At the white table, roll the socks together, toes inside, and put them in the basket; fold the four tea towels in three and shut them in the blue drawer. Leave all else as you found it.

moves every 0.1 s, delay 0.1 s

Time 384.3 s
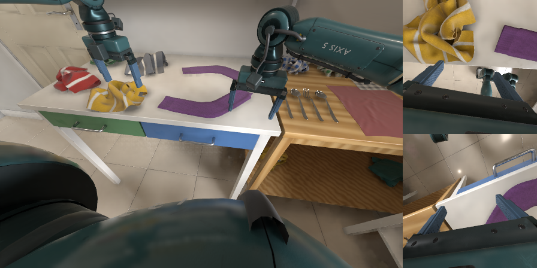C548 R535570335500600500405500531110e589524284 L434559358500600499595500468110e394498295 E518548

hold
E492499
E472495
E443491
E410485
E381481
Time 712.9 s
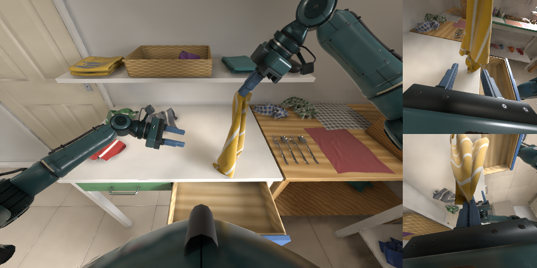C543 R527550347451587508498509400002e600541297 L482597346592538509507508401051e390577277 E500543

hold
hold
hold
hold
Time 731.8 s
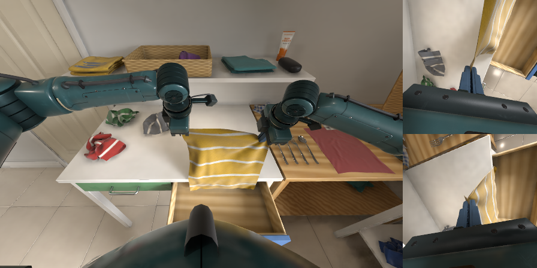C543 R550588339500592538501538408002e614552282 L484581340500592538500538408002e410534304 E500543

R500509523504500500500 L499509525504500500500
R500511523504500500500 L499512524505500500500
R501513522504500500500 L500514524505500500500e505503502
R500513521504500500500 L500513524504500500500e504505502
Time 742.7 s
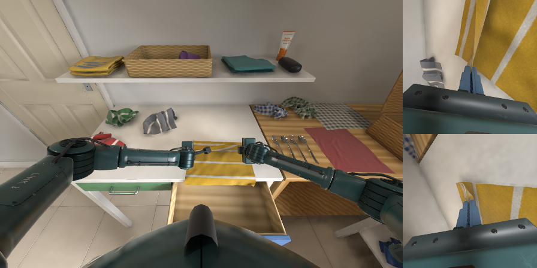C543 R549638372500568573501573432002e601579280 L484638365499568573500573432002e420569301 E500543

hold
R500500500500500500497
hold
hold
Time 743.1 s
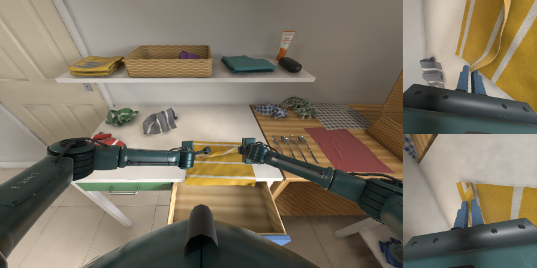C543 R550638372500568573501573432009e601579280 L484638365499568573500573432008e420569301 E500543

R500500500500500500507
hold
hold
R500500500500500500497
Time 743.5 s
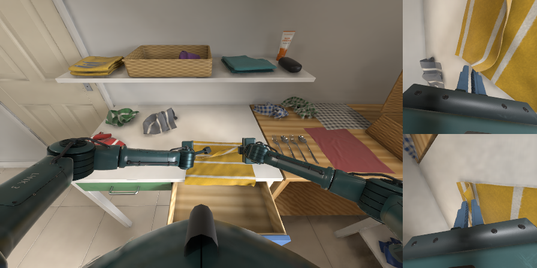C543 R550638372500568573501573432009e601579280 L484638365499568573500573432008e420569301 E500543

hold
hold
R499500500500500500507
hold
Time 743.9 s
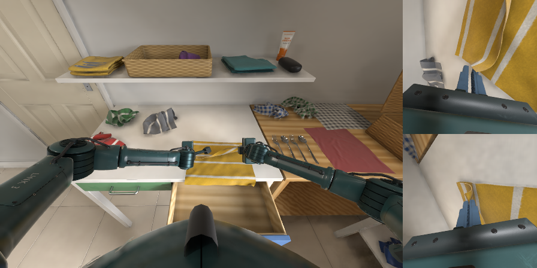C543 R550638372500568573501573432002e601579280 L484638365499568573500573432008e420569301 E500543

R500500500
hold
R500500500500500500508 L500500500500500500508
hold
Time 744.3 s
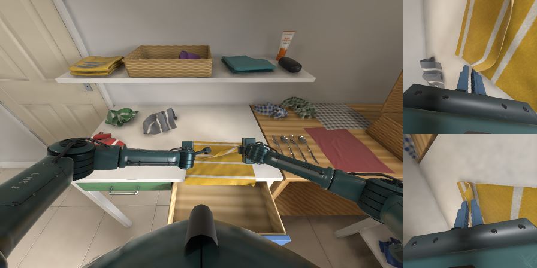C543 R549638372500568573501573432008e601579280 L484638365499568573500573432008e420569301 E500543

hold
hold
hold
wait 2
R500500497 L500500498
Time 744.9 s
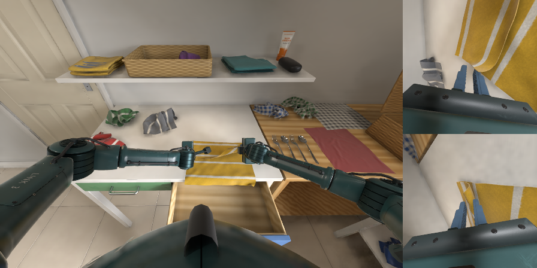C543 R549638372500568573501573432016e601579280 L484638365499568573500573432016e420569301 E500543

R501499492 L500500494500500499503
R501499485 L500499488
R501499480500499500503 L500499484
R502499476e513496488 L500499482e495499499
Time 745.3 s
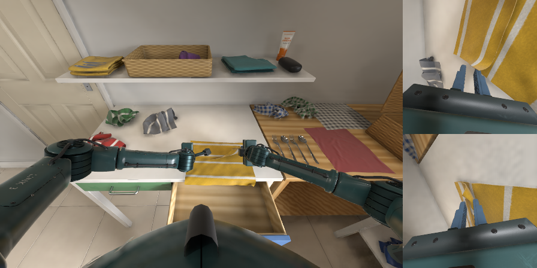C543 R550638367500568573501573432017e603579279 L484638362499568573501573432019e419569300 E500543

R502498474e514495488 L500499480
R502498474500500501500 L500497480
R502497474500500501504 L500497479500500500505
R503495475501500500500 L501495479501500500500
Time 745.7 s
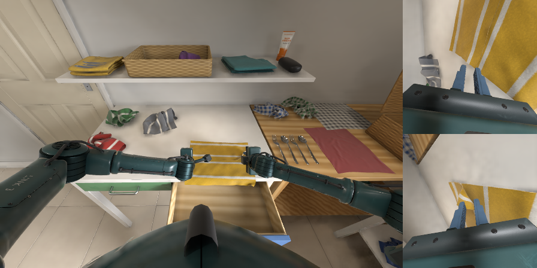C543 R551637356499568573501573432023e608578273 L484637353499568574501574432019e416569299 E500543

R503495475502500500503 L501494478502500500506
R503494475 L500494477
R503494475502500500500 L500494477502500500500
R504494476 L500494478e498501498
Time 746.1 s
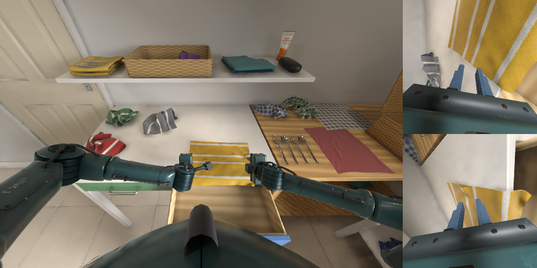C543 R552634346499566575501575434026e613577267 L484635344500566575501575434026e414570298 E500543

R504494475502500500505 L500495478502500500505e499501499
R503496475503500500500 L500497478503500500500
R503500475504500500503 L501499477504500500500
R503503476505500500500 L500502477505500500500
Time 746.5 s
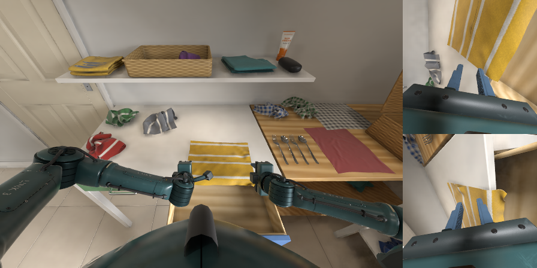C543 R553632335499563577501577437034e618575260 L484633334500563577501577437031e413572297 E500543

R502506476505500500500 L501506476506500500505
R502507476506500500500 L501507476506500501500
R502506476507500500505 L501507476506499501503
R503506477506500500500 L500507477506500500500e508513494
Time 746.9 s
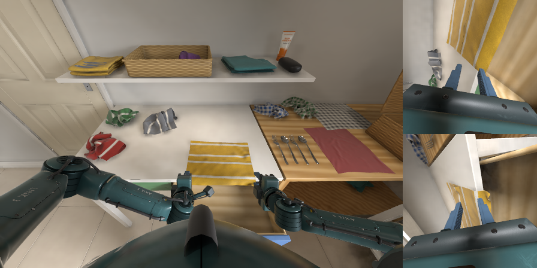C543 R554635325499557582501582443038e620576253 L484635324500557582501582443039e414577294 E500543

R502505479506500500500 L500506479506500500500e507511495
R501504484504500500500 L500504485505500500500
R501503490503500500500 L500503490
R501502496
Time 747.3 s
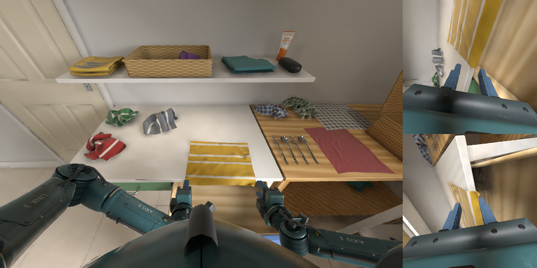C543 R555637317499551586500586449039e621577248 L484637317500550586501586450039e417582292 E500543

R500501499 L500501498500500500500
hold
hold
R499502500500500500503 L500502501500500500503
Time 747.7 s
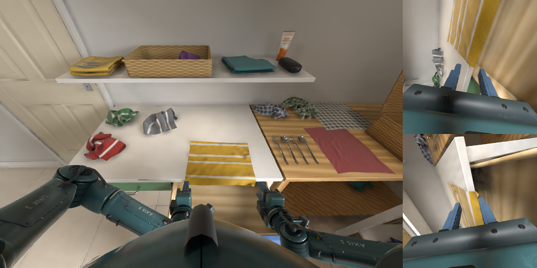C543 R555637317499550587500587450039e621577247 L484637316499550587501587450039e417583291 E500543

R498505500500500500506 L500505501500500500505
R496510499 L500510500
R495513499500500500504 L501513499500500501505
R494516499 L501516500
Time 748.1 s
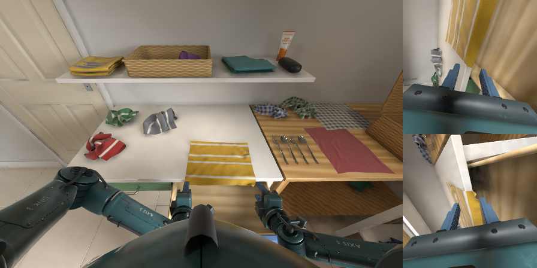C543 R554640316499550587500587450049e620579247 L484640316499550587501587450049e418584291 E500543

R493516501e492510505 L501516501
R495512505 L500513505
R497507511 L500508511
R499504515 L499504516
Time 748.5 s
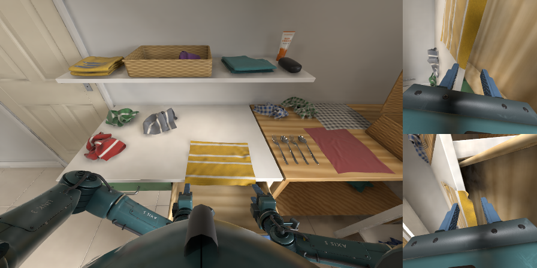C543 R552645318499550587501587450049e616583249 L485646317499550587500587450049e419587289 E500543

R500502518 L499501518e500493506
R500501519 L499501519e501492507
R500501519 L500501519
R500500518 L500501518
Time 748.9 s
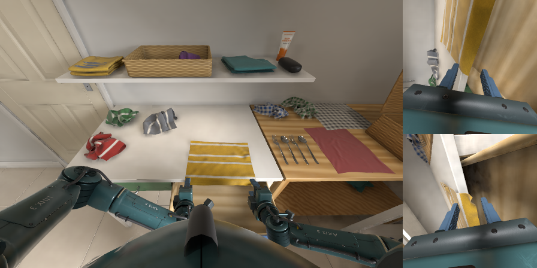C543 R552646325499550587500587450049e615584252 L484647325499550587500587450049e419584291 E500543

R500501516 L500501516
R500500511 L500501511
R500500507 L500500507
R500500503 L500500503
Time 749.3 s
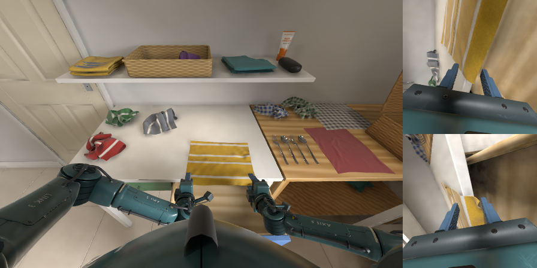C543 R552647331499550587500587450049e613585255 L484647330499550587500587450049e420583292 E500543

hold
hold
R499499498500500500493 L500498499500500500493
R499498496500500500488 L500496499500500499487
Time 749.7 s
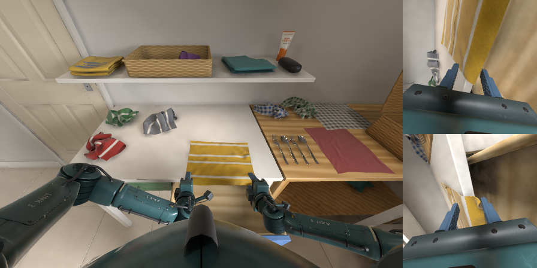C543 R552646332499550587500587450048e613585255 L484647331499550587500587450049e420583293 E500543

R500497495 L500495498
R500497495500500500495 L500496497500500500495
R500497495 L500496496
R500496495500500500495 L500497496500500500496
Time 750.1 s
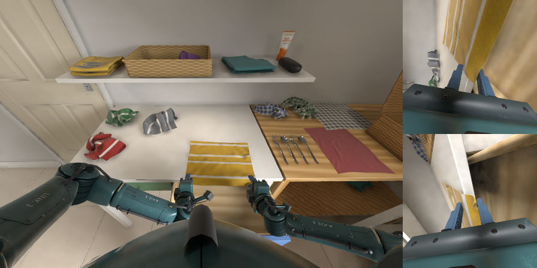C543 R551645330499550587500587450032e614585254 L485645330499550587501587450031e419582293 E500543

R500496495 L500497496
R500497496500500500494 L500497497500500500494
R500497499 L500497498
R500497502500500500493 L500498500500500500493
